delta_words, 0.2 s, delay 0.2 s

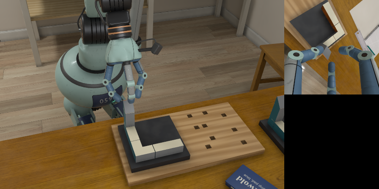R -32 496 605, 13 89 -44, -73 -22 -65, 41, tips 0 -29 147, 23 13 146, -26 15 146. Base. Camera 658, 0 63 78, 100 -1 0

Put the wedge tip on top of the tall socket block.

R left 10 up 66 away 30 open 1t500500500i501501500m500500500
